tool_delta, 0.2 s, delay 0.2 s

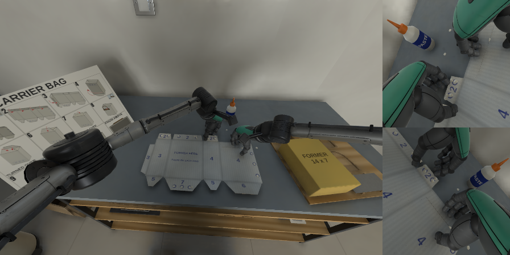R 195 479 369, -3 100 -3, -32 2 95, 39, tips 15 19 124, 22 75 125, 4 71 125, -13 75 122, -28 77 109. L 80 462 422, -19 97 -11, -63 -21 -75, 41, tips 15 -19 125, 20 -76 126, 4 -75 125, -13 -75 121, -28 -77 109. Base. Head 0 34. Camera 495, 0 70 71, 100 0 0

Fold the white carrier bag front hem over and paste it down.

R499499507502500500504t500500500i499497500m500513503r500500500l500500500 L513516501499500501497t499500500i502504499m500500500r500500500l500501500 B500500500
